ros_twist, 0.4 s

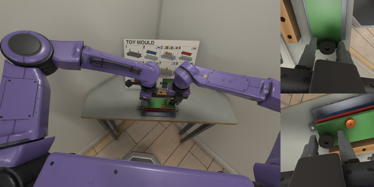R 431 -133 913, 0 -1 -100, 2 100 -1, 42. L 423 5 913, 0 0 -100, -98 21 0, 42. Base. Camera 121 8 1423, 56 6 -83, 11 -99 0

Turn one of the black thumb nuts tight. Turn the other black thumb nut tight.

right_twist: {linear: {x: 0.001, y: -0.001, z: -0.001}, angular: {x: 0.00, y: 0.00, z: 1.16}}
right_gripper: {position: 0.002}
left_twist: {linear: {x: -0.001, y: -0.001, z: 0.001}, angular: {x: 0.00, y: 0.00, z: 0.95}}
left_gripper: {position: 0.002}
cmd_vel: {linear: {x: 0.000, y: 0.000}, angular: {z: 0.000}}
